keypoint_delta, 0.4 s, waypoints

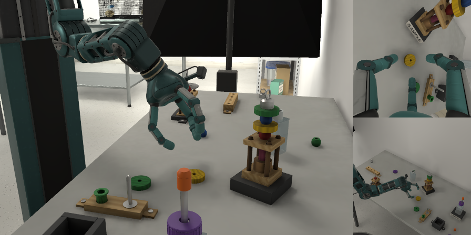R 22 289 715, 41 76 -50, -43 -32 -84, 71, tips 0 -44 152, 37 22 152, -38 22 152. Base. Camera 372, 0 33 94, 100 1 0

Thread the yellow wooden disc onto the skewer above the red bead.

R520556452497497489494499501t500500500i500500500m500500500
